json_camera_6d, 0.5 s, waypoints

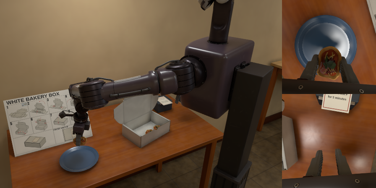R 242 44 1552, -17 79 58, 74 -29 61, 25. L -311 234 1216, -16 89 43, -1 -44 90, 41. Base. Camera 876, 2 -90 -44
{"right": {"position": [0.242, 0.044, 1.552], "rotation": [-0.655, -0.533, 0.536, 0.737, -0.290, 0.611], "gripper": 0.025}, "left": {"position": [-0.311, 0.234, 1.216], "rotation": [-0.987, -0.140, -0.084, -0.014, -0.440, 0.898], "gripper": 0.041}, "base": [0.000, 0.000, 0.000]}

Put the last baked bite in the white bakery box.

{"right": {"position": [0.241, 0.044, 1.553], "rotation": [-0.655, -0.533, 0.537, 0.737, -0.289, 0.611], "gripper": 0.025}, "left": {"position": [-0.223, 0.219, 1.246], "rotation": [-0.859, -0.330, 0.391, 0.495, -0.347, 0.796], "gripper": 0.041}, "base": [0.000, 0.000, 0.000]}
